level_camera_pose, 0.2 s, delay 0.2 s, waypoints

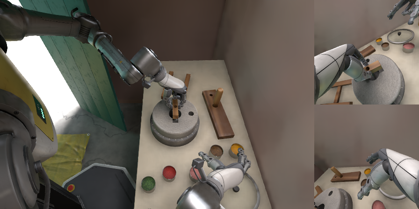R 185 581 256, 3 57 82, 100 0 -4, 104, tips 9 -10 133, 26 112 135, 7 113 135, -11 44 71. L 53 618 481, 1 98 -18, -100 1 2, 8, tips 16 -33 134, 17 -66 136, 7 -49 68, -11 -46 60. Base. Camera 1504, -3 78 62, 100 4 0
R546645314503557582600500496104t500500500i500500500m500500500r500500500 L513655370501598482400501502008t500500500i500500500m500500500r500500500 B500500500

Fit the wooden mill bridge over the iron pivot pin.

Rt500499500i500501500m500501499r500500499 L513656370500598482400501501000t501486495i502514496m500500501r500501501
